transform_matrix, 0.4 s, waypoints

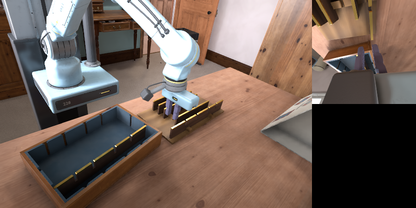R 612 136 104, 0 0 -100, 100 10 0, 18. Camera 938 -234 460, -60 57 -56, 64 77 9
matrix: -0.097 0.995 -0.004 0.612 0.995 0.097 -0.003 0.136 -0.002 -0.004 -1.000 0.104; gripper: 0.018

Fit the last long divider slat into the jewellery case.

matrix: -0.033 0.999 0.001 0.623 0.999 0.033 -0.001 0.282 -0.001 0.001 -1.000 0.087
